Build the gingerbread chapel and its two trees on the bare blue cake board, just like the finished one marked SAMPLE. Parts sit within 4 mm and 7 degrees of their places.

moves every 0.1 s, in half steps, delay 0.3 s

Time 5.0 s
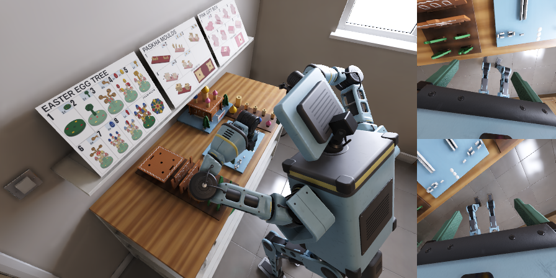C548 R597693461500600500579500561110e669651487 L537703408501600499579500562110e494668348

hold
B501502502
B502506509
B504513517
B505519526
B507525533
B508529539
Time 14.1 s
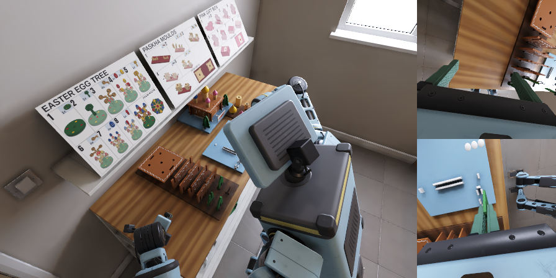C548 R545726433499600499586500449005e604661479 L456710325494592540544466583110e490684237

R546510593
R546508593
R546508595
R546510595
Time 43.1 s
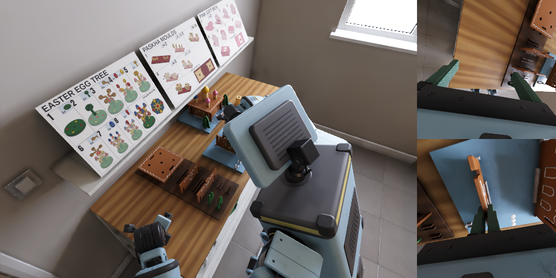C548 R528735455501600499551500586007e600684483 L456710325494592540544467584110e490684237

R500508500
hold
hold
R500500500500500500500
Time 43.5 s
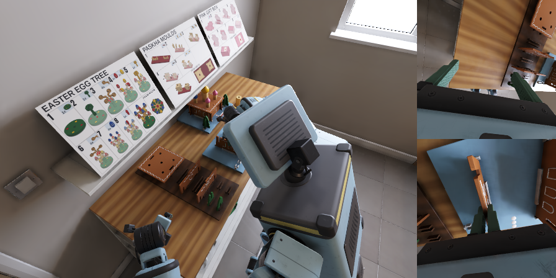C548 R528737455501600499550500587007e600685483 L456710325494592540544467584110e490684237

hold
hold
hold
R500500500500500500520
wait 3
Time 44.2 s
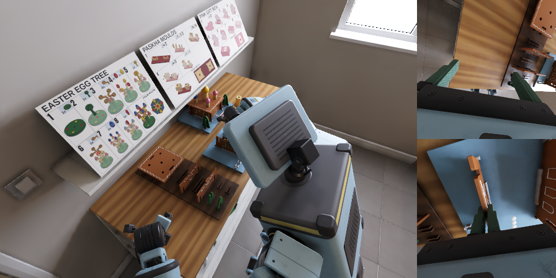C548 R528737455501600499550500586007e601685483 L456710325494592540544467584110e490684237

hold
R499484499499502499500
R498460496
R492434485501510499500
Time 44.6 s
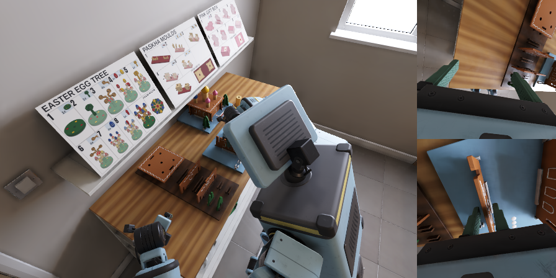C548 R528737455501600499550500586027e601685483 L456710325494592540544467584110e490684237

R486418471501520499500
R476424454500532500500
R469444439500544500500e449460478
R464466430500552500500
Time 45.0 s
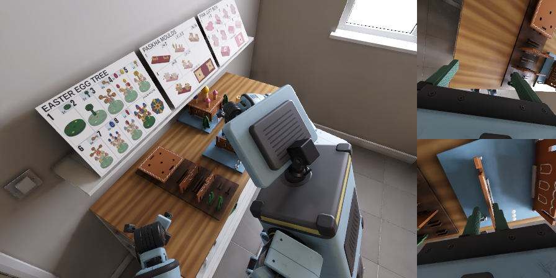C548 R527727453502600499555500583027e599682483 L456710325494592540544467584110e490684237

R461484427500554500500
R464500427500554500500
R464508427501552501500
R462514428500552500500
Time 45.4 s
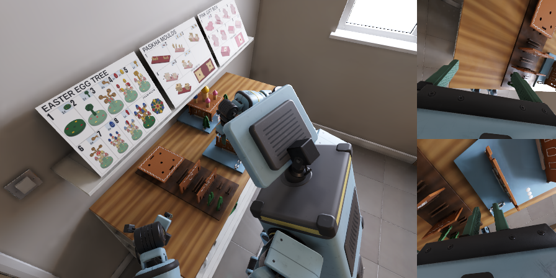C548 R520716440501600499580500560027e588674479 L456710325494592540544467584110e490684237

R461514427500554500500
R462516425500554500500e443488459
R462516425499554501500
R464516427500554503500
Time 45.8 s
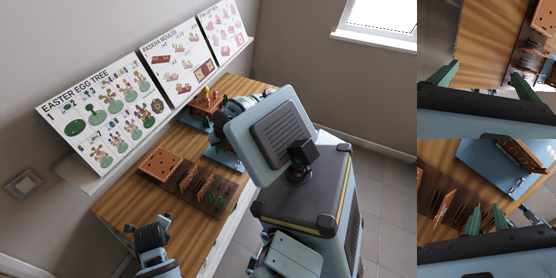C548 R512718424501600499597499525027e575672472 L456710325494592540544467584110e490684237

R462516428501554501500
R462518428500552500500
R464522432499548501500
R472522445499540501500
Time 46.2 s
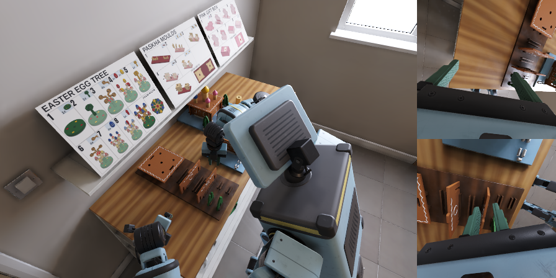C548 R504721407500600499599500485027e562670463 L456710325494592540544467584110e490684237

R481520461500528500500
R489514479500516500500
hold
hold
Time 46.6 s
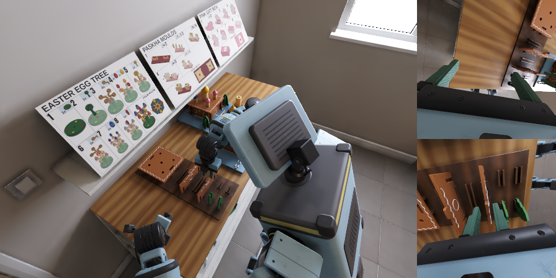C548 R497726394500600499588500453027e552671452 L456710325494592540544467584110e490684237

hold
R500500500
R500506500
R500520503
